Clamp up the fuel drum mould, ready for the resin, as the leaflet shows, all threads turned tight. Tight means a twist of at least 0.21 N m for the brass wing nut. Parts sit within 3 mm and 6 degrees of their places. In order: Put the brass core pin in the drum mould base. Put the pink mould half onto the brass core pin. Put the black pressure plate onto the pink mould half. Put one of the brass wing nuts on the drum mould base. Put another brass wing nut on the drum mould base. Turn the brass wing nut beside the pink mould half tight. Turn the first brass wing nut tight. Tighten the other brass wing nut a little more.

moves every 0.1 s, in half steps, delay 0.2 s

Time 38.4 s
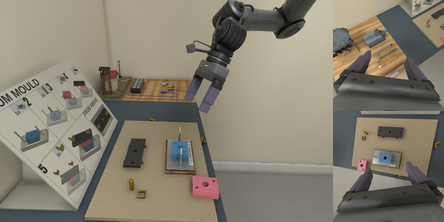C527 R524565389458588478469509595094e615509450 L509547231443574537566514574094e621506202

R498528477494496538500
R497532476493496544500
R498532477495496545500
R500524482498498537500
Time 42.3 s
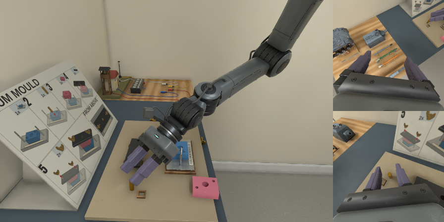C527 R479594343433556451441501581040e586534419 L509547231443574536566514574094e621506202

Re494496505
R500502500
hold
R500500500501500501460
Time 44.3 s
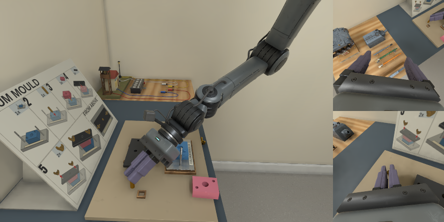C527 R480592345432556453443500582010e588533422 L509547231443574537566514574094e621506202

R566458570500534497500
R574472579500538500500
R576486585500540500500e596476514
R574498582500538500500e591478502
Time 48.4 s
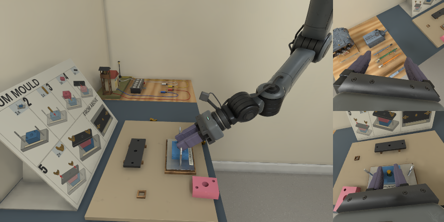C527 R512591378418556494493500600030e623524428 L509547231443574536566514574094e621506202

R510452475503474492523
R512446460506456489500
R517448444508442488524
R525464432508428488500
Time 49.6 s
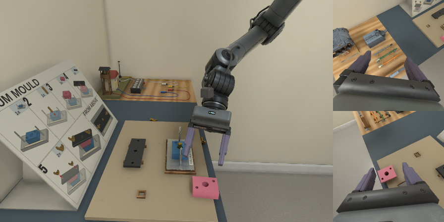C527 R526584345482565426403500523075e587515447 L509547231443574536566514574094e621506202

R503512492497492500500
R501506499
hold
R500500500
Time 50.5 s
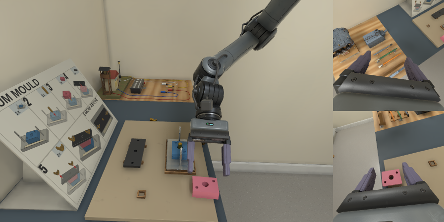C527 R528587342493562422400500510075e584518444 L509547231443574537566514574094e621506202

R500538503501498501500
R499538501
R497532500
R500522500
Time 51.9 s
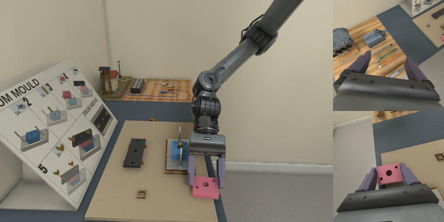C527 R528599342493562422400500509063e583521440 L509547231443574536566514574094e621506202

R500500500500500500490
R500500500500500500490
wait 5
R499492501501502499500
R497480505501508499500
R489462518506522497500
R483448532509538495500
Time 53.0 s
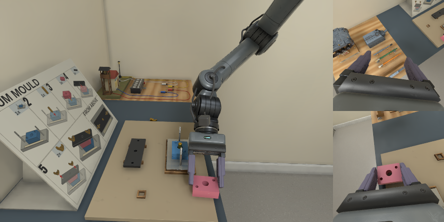C527 R527597343491563423401500511063e584520441 L509547231443574536566514574094e621506202

R475430547513558494500
R468416561514574495500e570460539
R465410569511586498500
R462418572506592500500
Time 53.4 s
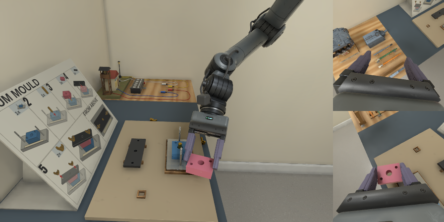C527 R522582353465571438414501551063e596512450 L509547231443574537566514574094e621506202

R464442570501590507500e585510475
R467472568498584510500e597544434
R475510565497574511500e589562407
R478540560496566514500e567564394
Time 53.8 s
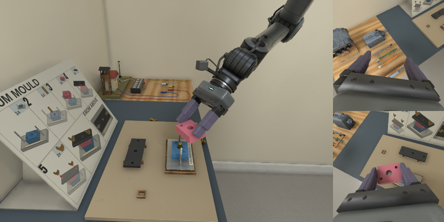C527 R515569368433570474463499593063e613514446 L509547231443574537566514574094e621506202

R485558546498550513500
R493562528500532508500
R495550515500516506500
R498534504
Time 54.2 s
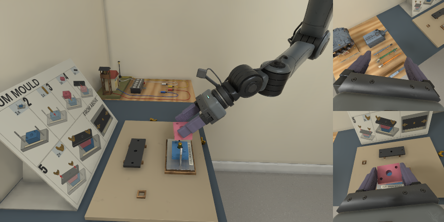C527 R511579378422563500500500600063e623524428 L509547231443574536566514574094e621506202

R500518500
hold
hold
hold
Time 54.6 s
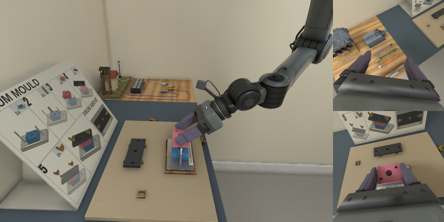C527 R511584378422562501502500600063e623525426 L509547231443574536566514574094e621506202

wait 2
R500502500501500501500
R499504499
R499508499
R500510500
R500510500
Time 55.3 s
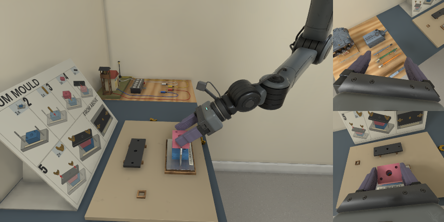C527 R511585378421562502502500600063e622526426 L509547231443574536566514574094e621506202

R500510500
R500510500
R500512500
R500512500
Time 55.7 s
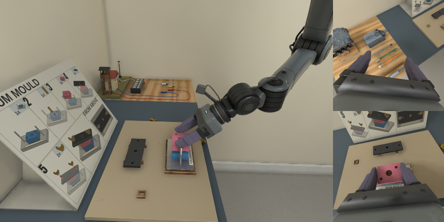C527 R511587378421562502502500600063e622526425 L509547231443574536566514574094e621506202

R501510499
R500506500
hold
hold
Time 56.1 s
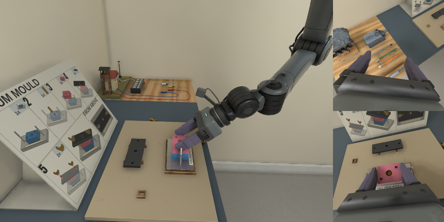C527 R511590378421562502502500600063e622526425 L509547231443574536566514574094e621506202

R500500500
hold
hold
hold
R500500500500500500511
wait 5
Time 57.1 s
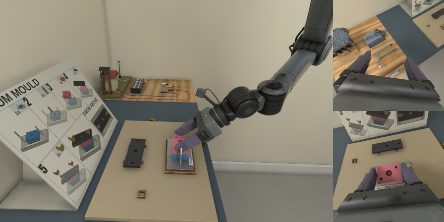C527 R511590378422562502502500600074e622526425 L509547231443574536566514574094e621506202

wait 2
R499492499500498500500
R494482500501496499500
R486476499502484496500
R473476497502468490500
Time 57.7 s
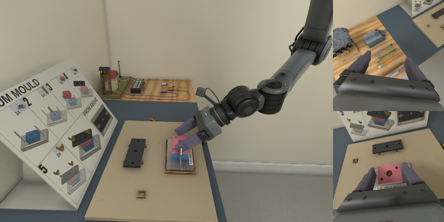C527 R511588378422562501501499600074e621526426 L509547231443574536566514574094e621506202

R459478496503452489500e420450602
R451484493503438489500e377428621
R446494497502428487500e370428598
R448506501502422487500
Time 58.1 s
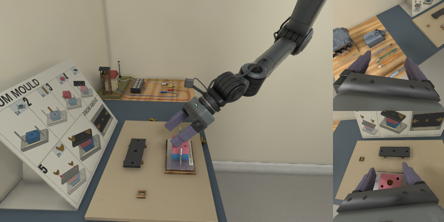C527 R502583377430567477467498594074e605516446 L509547231443574536566514574094e621506202

R448512499499418490500
R445514498493416495500
R446514500489418499500
R455512500486430502500
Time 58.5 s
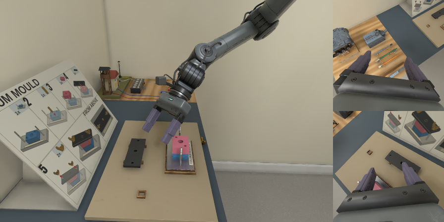C527 R490585377459571442419501559074e580509451 L509547231443574536566514574094e621506202

R460510498484440503500
R469510498486452505500
R475508499488466505500e409474458
R484510501493474504500e419460470
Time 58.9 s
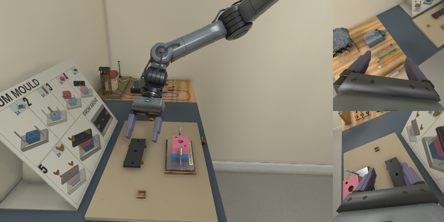C527 R481588376489562422401502516074e554508441 L509547231443574536566514574094e621506202

R488508505497484503500e443466479
R491506502499492501500e472482487
R501508501e489496494
R501504499e499500499
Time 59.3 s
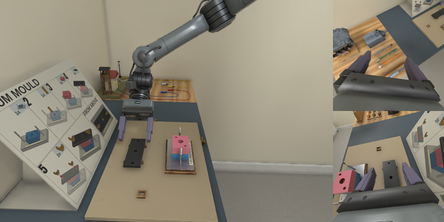C527 R479589377498559419400500503074e542502436 L509547231443574536566514574094e621506202

hold
hold
hold
R500506500
R499514501
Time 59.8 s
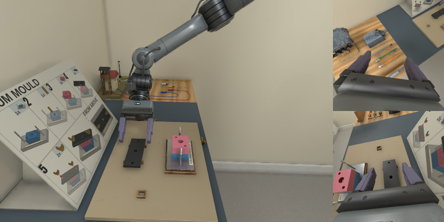C527 R479590377498559419400500502074e541502436 L509547231443574536566514574094e621506202

R499526501
R499532501
R499532499
R499528501
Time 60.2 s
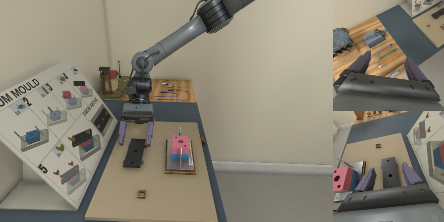C527 R479595377498558419400500502074e539503432 L509547231443574536566514574094e621506202

R500518500
R500510500
hold
hold
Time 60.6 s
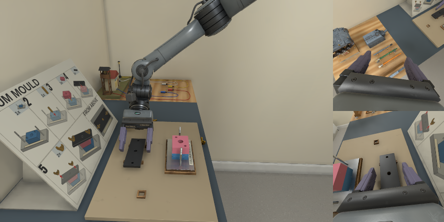C527 R478599377498559419400500502074e537504428 L509547231443574536566514574094e621506202

R500500500500500500460
R500500500500500500460
R500500500500500500460
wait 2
R500500500500500500460
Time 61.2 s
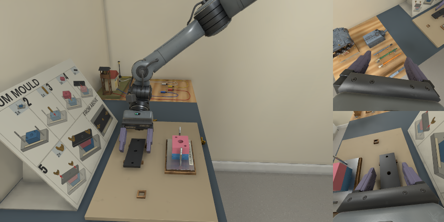C527 R478599377498559419400500502067e537504428 L509547231443574536566514574094e621506202

R500500500500500500460
R500500500500500500490
R500500500500500500490
R500500500500500500490
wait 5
R503492500e505490517
R506482500e512484532
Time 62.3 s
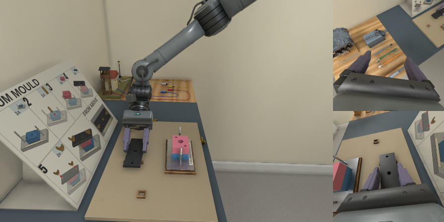C527 R478599377498559419400500502049e537504428 L509547231443574536566514574094e621506202

R518470502e526478552
R534456499e539468573
R555444499e552454585
R574436498e563452586
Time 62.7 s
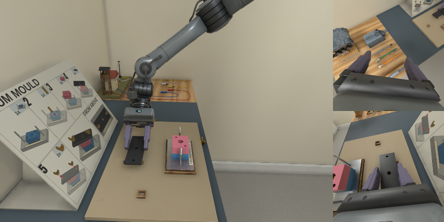C527 R481594377498559419400500502049e543499439 L509547231443574537566514574094e621506202

R587438498
R592448495
R585464493
R571482495
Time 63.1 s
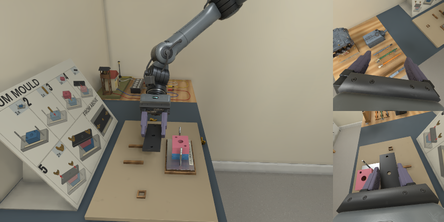C527 R498581377498559419400500503049e558490456 L509547231443574537566514574094e621506202

R551500497
R536510498
R517512498
R507510499
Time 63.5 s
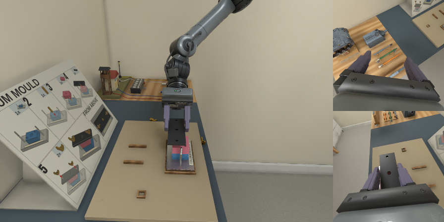C527 R512579376498559419400500502049e565487461 L509547231443574537566514574094e621506202

hold
hold
hold
hold
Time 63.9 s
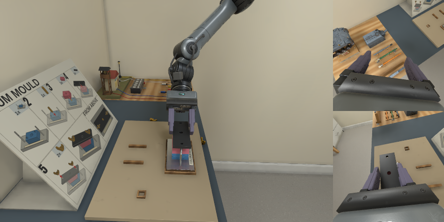C527 R514580376498559419400500502049e565488460 L509547231443574536566514574094e621506202

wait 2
R499502501
R499506501
R500510500
R500512500
R500512500
R501510499
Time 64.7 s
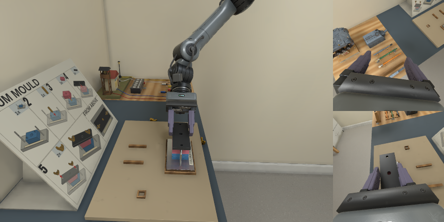C527 R513582376498559419400500502049e565489460 L509547231443574536566514574094e621506202

R503510500
R500512500
R500512500
R500510500
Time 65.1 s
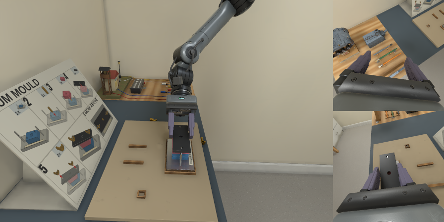C527 R514585376498559419400500502049e564490459 L509547231443574536566514574094e621506202

R500510500
hold
hold
R500500500500500500518
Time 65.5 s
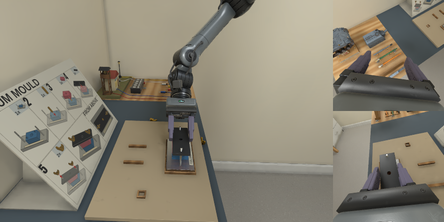C527 R514587376498558419400500502049e564491458 L509547231443574536566514574094e621506202

hold
hold
hold
hold
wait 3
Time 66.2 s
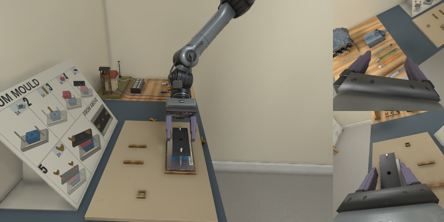C527 R514587376498558419400500502067e564491458 L509547231443574536566514574094e621506202

R500492500
R501482501502502496494
R503476506506510486500
R508472509510520475489
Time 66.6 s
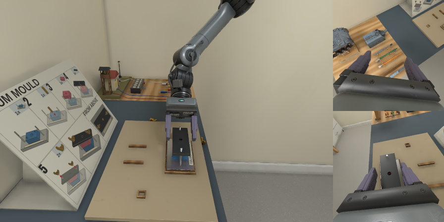C527 R514585376499559419400501503067e564490459 L509547231443574536566514574094e621506202

R515472514515532463500
R519476518519544453495
R520484522523554445500
R523492525524562440495
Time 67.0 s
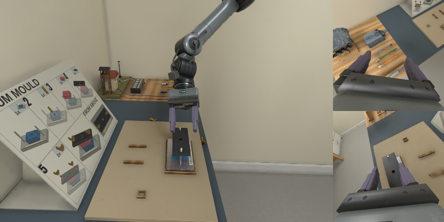C527 R516579379497568427407526527051e569485463 L509547231443574537566514574094e621506202

R523498525526568442500
R524504524527570446495
R524508524527574449500
R524512527527576452495
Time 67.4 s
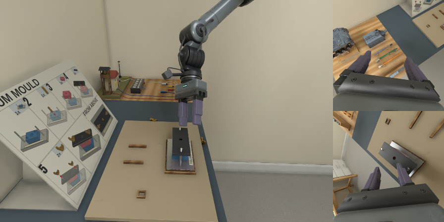C527 R522578384497582443450548572041e572481465 L509547231443574537566514574094e621506202

R524516527526578457500
R523520525526580463496
R524522524527582467500e490506495
R524524527527586470495
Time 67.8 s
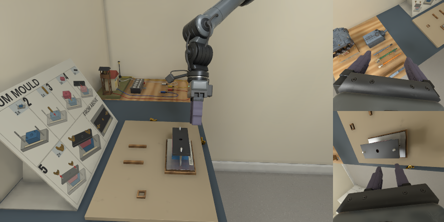C527 R527582390498593463516537591032e572482465 L509547231443574536566514574094e621506202

R523524525527586476500
R526528525528586480500
R523528525526582487500
R520528522523572490500
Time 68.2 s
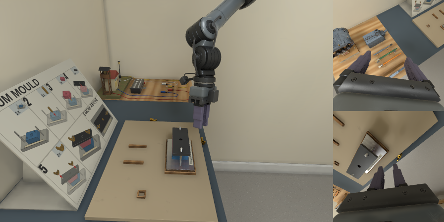C527 R532587396499599484574512566027e570485463 L509547231443574536566514574094e621506202

R516524518517556492500
R508520512513540496500
R505516506507522499500
R503510503503510500500
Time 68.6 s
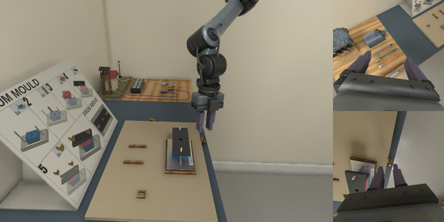C527 R536593400500600498596500528027e568491460 L509547231443574536566514574094e621506202

R501504501
hold
hold
hold
hold
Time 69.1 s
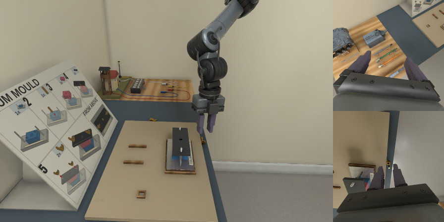C527 R536594400500600500597500524027e568491460 L509547231443574536566514574094e621506202

R499508499
R499516499500498500500
R500524497
R500530497500498500500
R501532499500498500500
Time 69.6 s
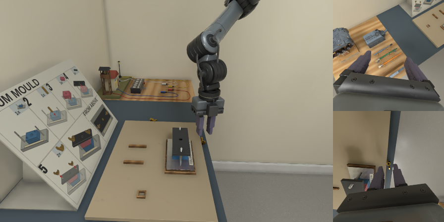C527 R536597400500600500597500525027e568493459 L509547231443574536566514574094e621506202

R500528500
R499518499
R500510500
hold
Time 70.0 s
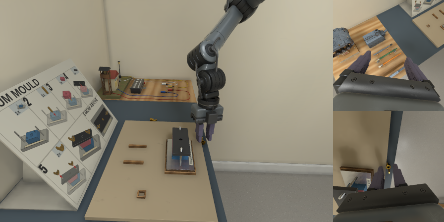C527 R536603400500600500597500526027e568496457 L509547231443574536566514574094e621506202

hold
R500500500500500500473
hold
hold
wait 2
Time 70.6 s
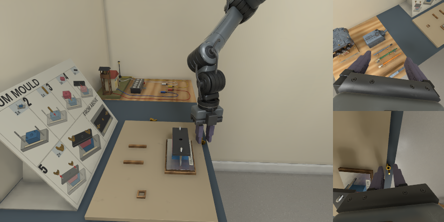C527 R536604400500600500597500526027e568496457 L509547231443574536566514574094e621506202

hold
hold
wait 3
R499490499
R497480494500498500500
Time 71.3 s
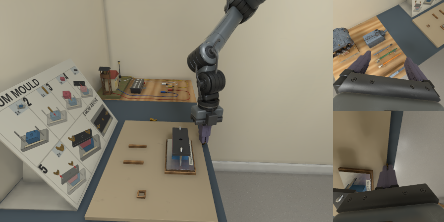C527 R536604400500600500597500526003e568496457 L509547231443574536566514574094e621506202

R490464482500494500500
R481448466500490500500
R470434449500484500500
R465428434500480500500e432500467
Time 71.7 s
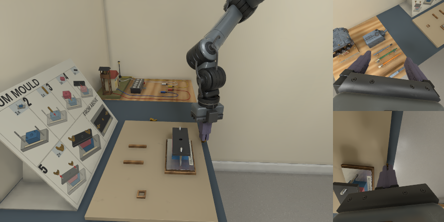C527 R534598397500600500596500529003e565495456 L509547231443574537566514574094e621506202

R459428421500476500500e403486452
R455436417501474499500e386472439
R456452416501474499500e388462432
R458468420500476500500e399456429
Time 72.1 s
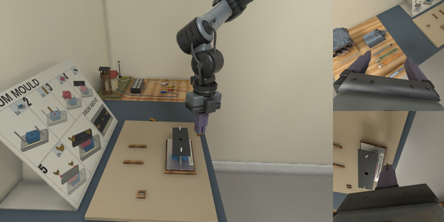C527 R526582382500600499590501544003e546492447 L509547231443574536566514574094e621506202

R465484432500478500500e420460435
R473498446500482500500e441468443
R482508462500488500500e463480458
R488512478500494500500e479490473
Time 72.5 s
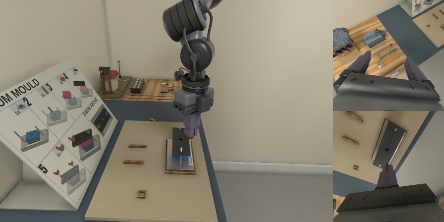C527 R518577366500600500581500559003e528484432 L509547231443574536566514574094e621506202

R493510490e488492487
R497508497e492490494
hold
hold
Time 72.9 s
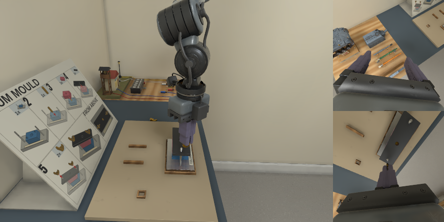C527 R516579361500600500578500563003e524482428 L509547231443574536566514574094e621506202

hold
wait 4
R500502503
R497502505
R494502508
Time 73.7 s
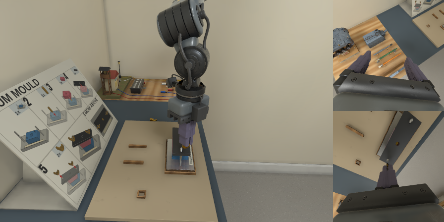C527 R516579362500600500578500562003e524481428 L509547231443574536566514574094e621506202

R492502510
R492502510
R493502507
R493504507
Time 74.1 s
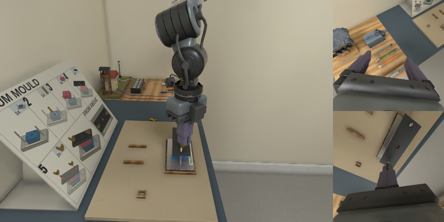C527 R514580364500600500578500562003e525481430 L509547231443574537566514574094e621506202

R496506504
R500510503
R500508500
R500504500
